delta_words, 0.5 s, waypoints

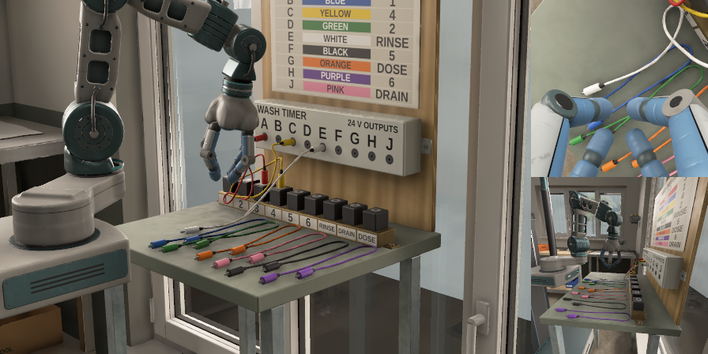R -92 397 1741, -18 98 3, 73 16 -66, 27, tips 0 -23 158, 23 0 158, 0 23 157, -22 0 157. Base. Camera 523, -1 23 97, 100 2 0

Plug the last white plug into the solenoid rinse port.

R left 58 down 43 near 8 tipnear 26 cw 43 tipleft 14 open 1t500500499i501500500m500500500r500500500 B500500500
